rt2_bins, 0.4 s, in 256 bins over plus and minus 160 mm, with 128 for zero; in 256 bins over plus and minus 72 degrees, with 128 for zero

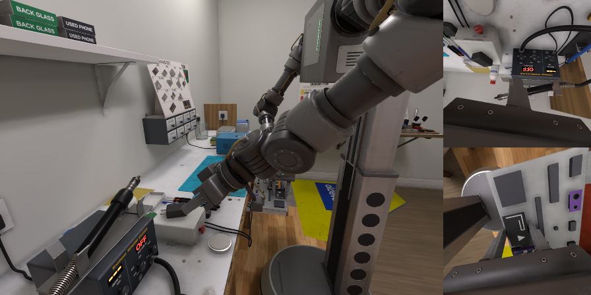R 203 -29 30, 0 0 -100, 100 -8 0, 49. L 474 461 259, 75 -6 -66, 19 97 13, 0. Base. Camera 329 843 528, 16 -94 -30, -99 -16 -3

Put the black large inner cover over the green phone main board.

0 128 128 130 128 128 128 171 128 128 128 128 128 128 254 128 128 128
